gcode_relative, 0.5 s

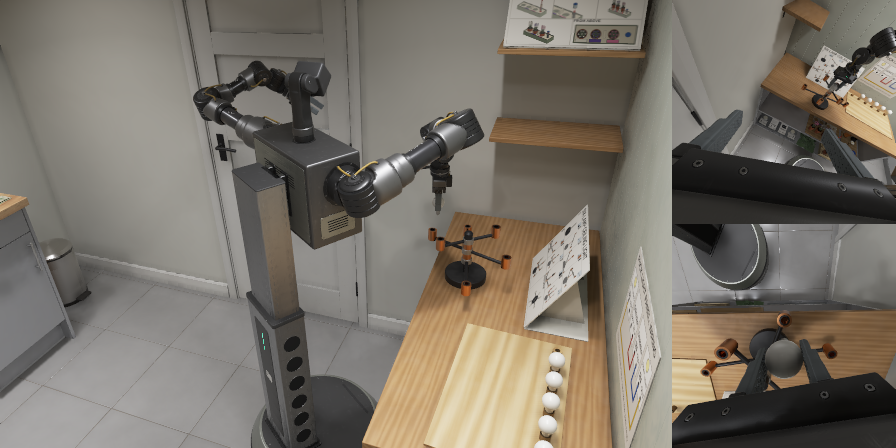R 541 -58 266, 0 0 -100, 66 75 0, 43. L 388 511 518, 59 -59 -56, -64 -76 13, 110. Base. Camera -640 -1332 1186, 44 75 -50, 85 -53 -5

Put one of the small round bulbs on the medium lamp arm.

T1 G91 G1 X-1.1 Y5.7 Z-44.9 A0.0 B0.1 C1.5 S38.0
